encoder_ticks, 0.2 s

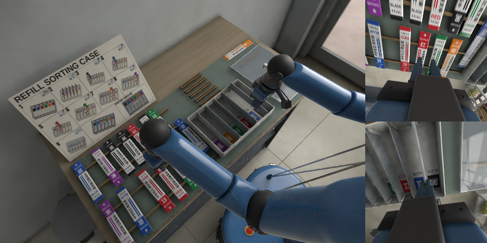R joints -16 -11 119 -3 -103 24, 375 -142 73, 11 -2 -99, -15 -99 0, 2. L joints 8 8 105 0 -113 -15, 473 268 107, 0 0 -100, -13 -99 0, 22. Torso joints 709. Base. Camera 246 394 830, 35 -34 -87, -76 -65 -5
1866,1926,3404,2017,877,2319,2,2134,2144,3241,2049,759,1880,22,709,0,0,2048

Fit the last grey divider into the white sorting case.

1865,1925,3394,2016,888,2322,0,2134,2144,3240,2049,759,1880,22,709,0,0,2048
